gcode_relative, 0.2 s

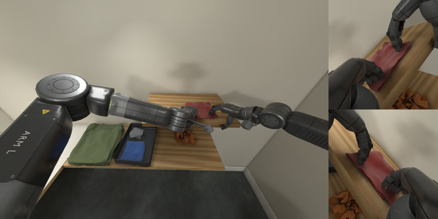R 507 -272 336, 33 19 -93, 80 47 38, 76, tips 15 1 125, 21 92 125, 4 92 125, -13 93 121, -27 94 107. L 497 -141 330, 33 -19 -93, -80 46 -38, 76, tips 15 -1 124, 21 -92 126, 4 -93 126, -12 -92 122, -27 -94 107. Base. Head 0 35. Camera 79 -2 708, 81 0 -58, 0 -100 0

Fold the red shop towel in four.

T1 G91 G1 X-0.5 Y0.4 Z-4.1 A0.0 B0.0 C0.0 S76.0
T2 G91 G1 X0.0 Y0.0 Z0.0 A0.0 B0.0 C0.0 S74.9
